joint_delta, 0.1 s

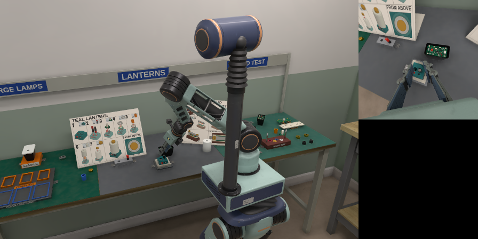R joints -77 49 -59 136 -53 -40 -108, 471 209 92, 51 25 -82, 45 -89 0, 33. Torso joints 376. Base. Camera -801 632 907, 84 -34 -42, -39 -92 -2

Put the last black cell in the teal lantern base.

R500460499471428533532506
